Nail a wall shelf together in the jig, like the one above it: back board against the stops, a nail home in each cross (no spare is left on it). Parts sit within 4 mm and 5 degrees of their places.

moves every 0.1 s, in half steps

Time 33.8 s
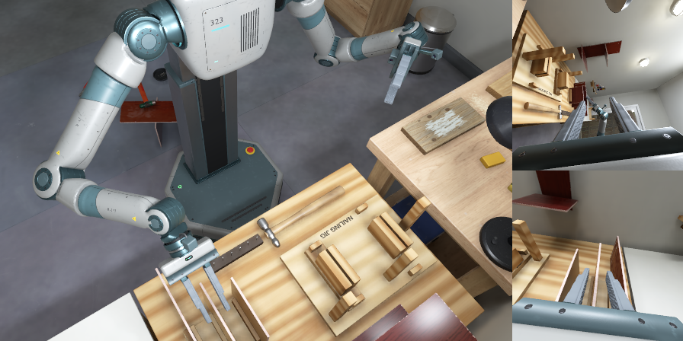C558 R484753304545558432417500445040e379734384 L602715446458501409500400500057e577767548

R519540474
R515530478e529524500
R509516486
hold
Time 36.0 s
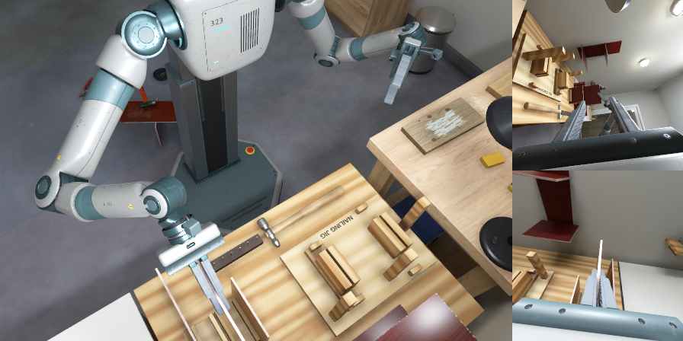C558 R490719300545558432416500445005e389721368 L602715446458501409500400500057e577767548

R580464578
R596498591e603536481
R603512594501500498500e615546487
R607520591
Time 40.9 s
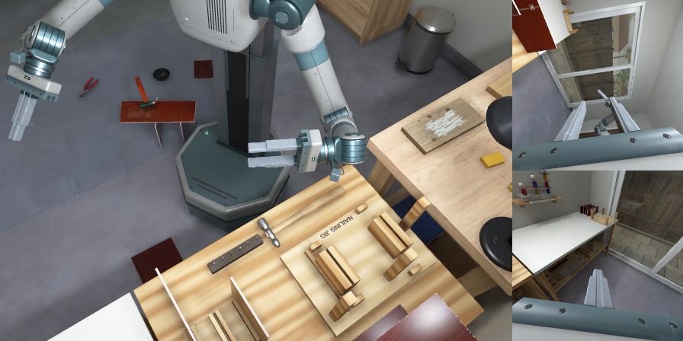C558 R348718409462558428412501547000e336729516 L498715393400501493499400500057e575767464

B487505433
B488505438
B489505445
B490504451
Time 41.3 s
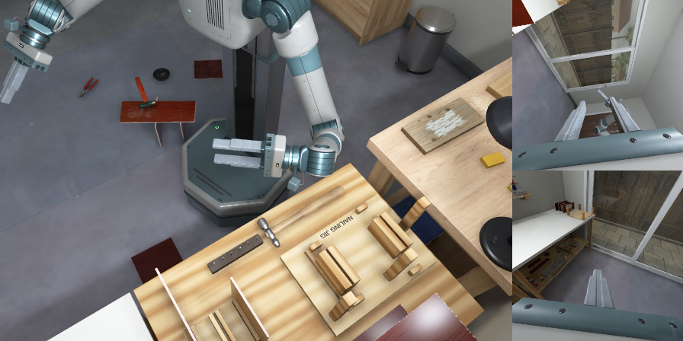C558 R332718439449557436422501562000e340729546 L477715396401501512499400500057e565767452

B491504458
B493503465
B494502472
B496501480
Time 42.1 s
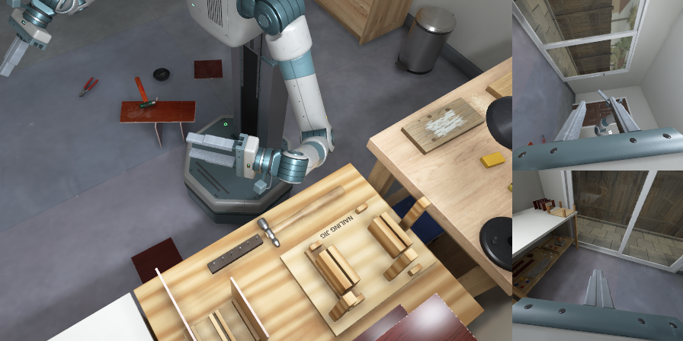C558 R325718462442557443430501572000e346729567 L463715401403500524500400500057e558767445

hold
hold
R509506500498504504540 L501500503502500496494
R520518494498508508540 L499502502506498492500
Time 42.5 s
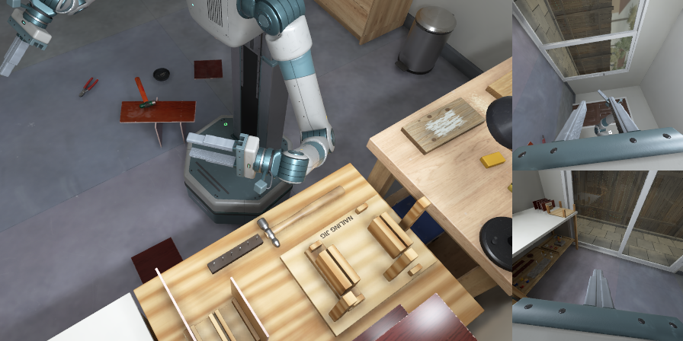C558 R325718462441557443431500572003e346729566 L463715401403501524499400500051e558767445

R540540486498516514540 L497506501513498482500
R559558479497524521540 L496510500519496474500
R574574476496530527537 L496514500525494466500
R584580474494534531500 L496516500527494462500
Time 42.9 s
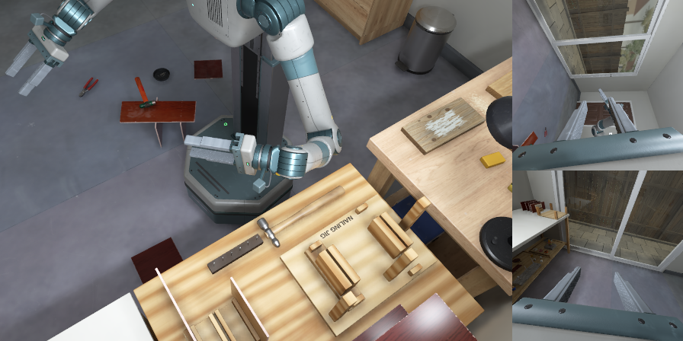C558 R333727458429550450440495580080e353738559 L462717400403511523486401490051e563763440

R588586474494534531500 L496518503528494460500
R586590473493530528500e596586433 L496516503529494458500
R580598472496520522500e611592458 L496516505531494459500
R571608472497510516500e606584482 L496514505531494459500
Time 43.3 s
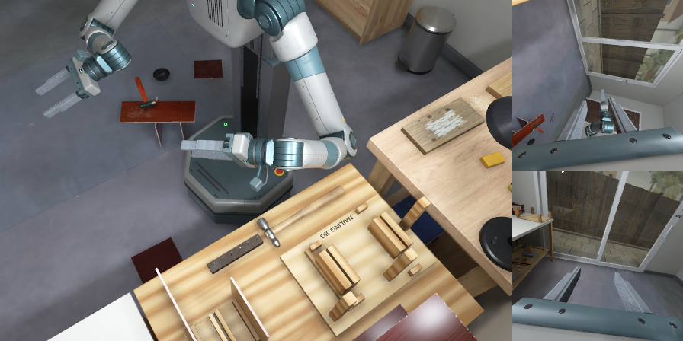C558 R347742453415536462456489589080e368752547 L461720400408530523464411473051e571753430

R559620470500498509500 L496516505531494459500
R547628472502488501500 L497516505529494458500
R534634472504476491500 L496516505529492458500
R525636472506466483500 L495516506528492460500
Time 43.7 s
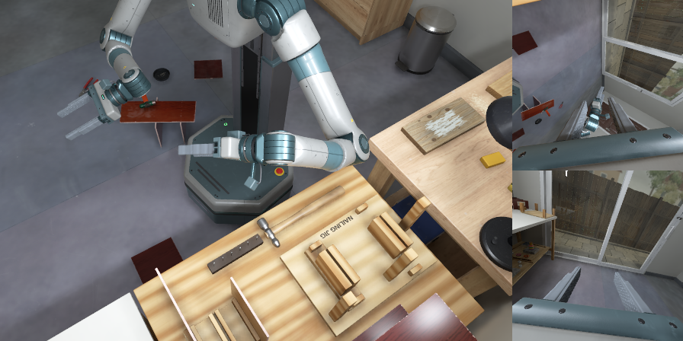C558 R356763447415534459453487587080e379761550 L461723401416547527446428457051e575742419

R515634474506458478500 L493518505528490460500
R511630477507454477500 L492520507528490460500
R508626479508454475500 L488524506528488460500
R507622481508454475500 L487526505528486460500
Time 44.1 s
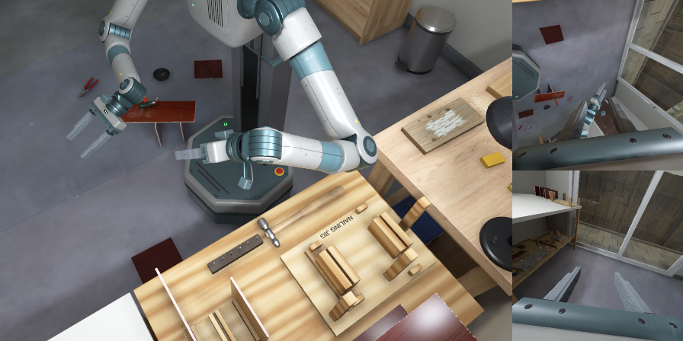C558 R358786443432545442432490573080e376760562 L459727401427561531434451443051e575730408

R507614481508456475500 L483530503528484460500
R505604485507460477500 L480534504528482460500
R503578488505468480500 L475538506525480461500
R503554493504478487500 L471540504524480460500
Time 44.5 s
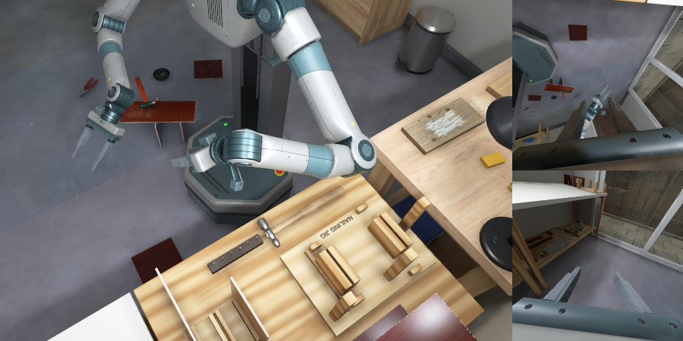C558 R360804439453555431417498555080e370756568 L456733402439571536432477430051e569723399

R502528496502488492500 L467544504523478462500
L463548502523474462500e423518472
L458554504520472463500
L454558504517470464500
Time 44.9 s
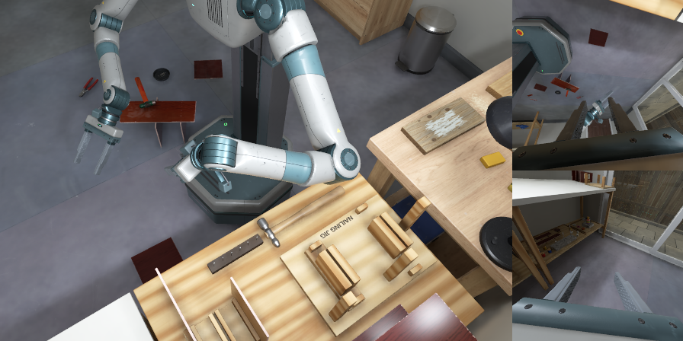C558 R360808439458557429414500551080e368755568 L450741402451578538440502420051e557725394

L450562503515468465500
L446566501513466464500
L442568501510464465500
L440570500508464464500
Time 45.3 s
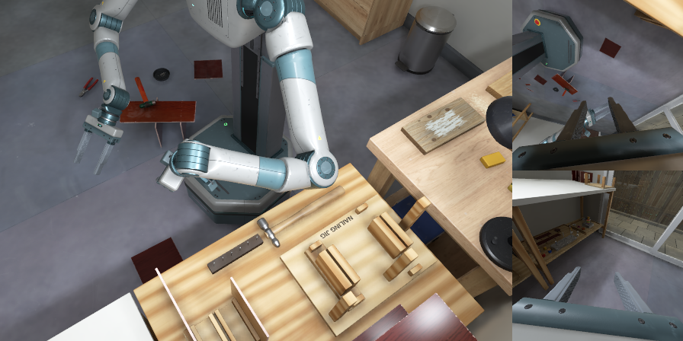C558 R360808439458557429414500551080e368755568 L441752402461584537459520411051e543729392

L439572502508464466500
L437574501508464466500
L435578502507462468500
R501498503 L431580500506460469500
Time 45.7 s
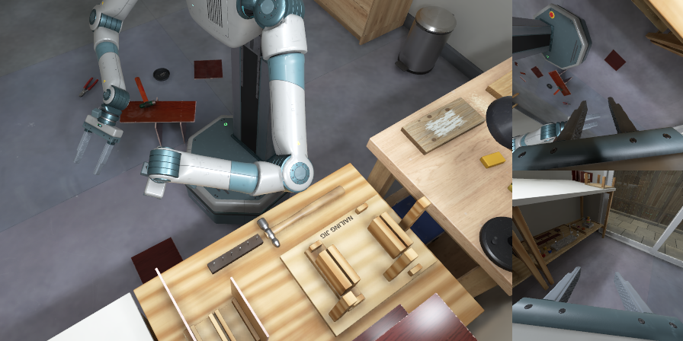C558 R360808439459557429414500551080e368755568 L432763401470589535480530407051e528734393

L427586500506460469500e402534524
L422590500505458471500e398534528
L417594502502458472500e395532534
L411598500499458475500e396528536
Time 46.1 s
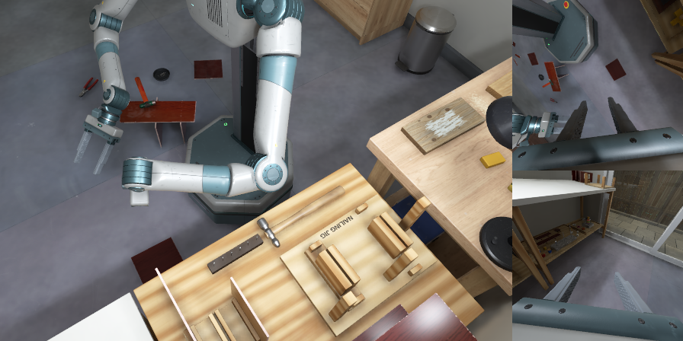C558 R360808439458557429414500551080e368755568 L417780401480592532512535407051e511739397

L409602501497458479500
L408602498495458482500
L410598497492460485500
L417590498493464488500
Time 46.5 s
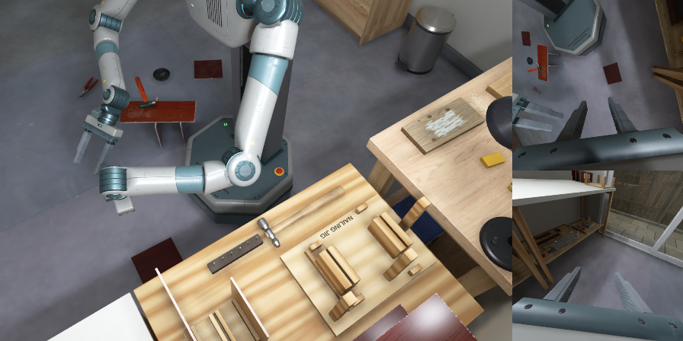C558 R360808439459557429414500551080e368755568 L402798401485595527538531413051e494743404

L435570497494472490500
L456548499495480493500
L478526500
L491510500
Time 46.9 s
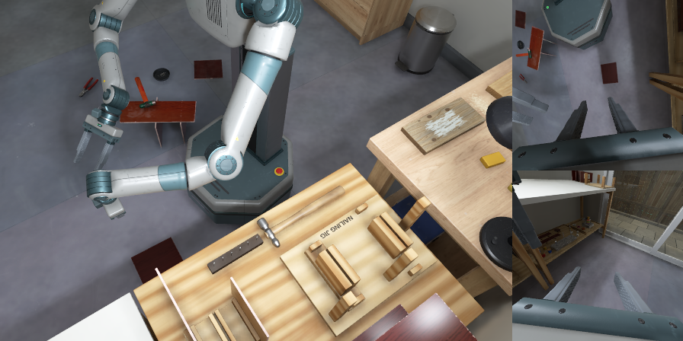C558 R360808439459557429414500551080e368755568 L393808401487597523551526418051e484743408

hold
hold
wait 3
L503498499
hold
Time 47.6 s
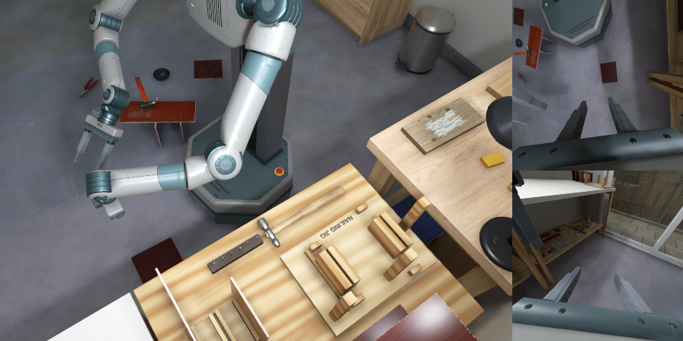C558 R360808439459557429414500551080e368755568 L392808401486597522551526418051e484743409

hold
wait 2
R502500501 L502502501
R502506501e497508496 L502508501e494510504
R502516501e497516496 L502516501e494520504
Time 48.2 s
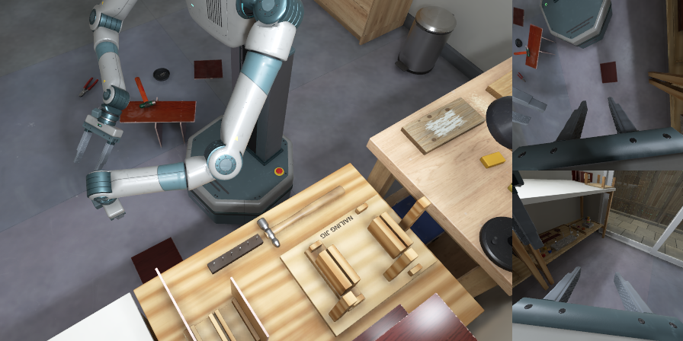C558 R360808439459557429414500551080e368755568 L392809400486597522551526418051e484744409

R502524501e497526496 L501524503e494528504
R500532500e499534497 L502530501e495534502
R502540501e499542497 L502540501e496540500
R502548501e499550497 L502548501e496548500
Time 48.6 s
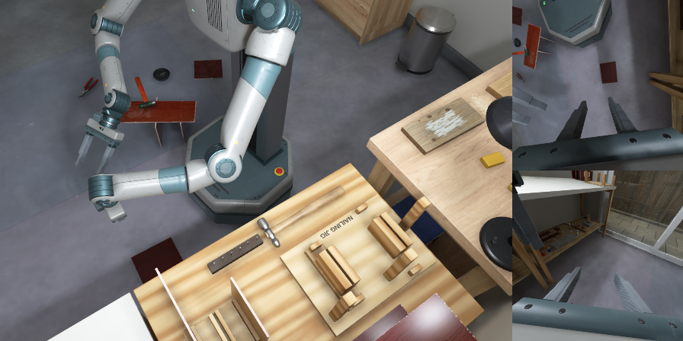C558 R360814439459557429414500551080e368760568 L392814400486597522551526418051e484749409

R502554501e501554498 L502556501e495552502
R502562501e504556497 L500562500e494554504
R502560501e504556497 L502560501e494554504
R502558501e502556496 L502556501e495554502
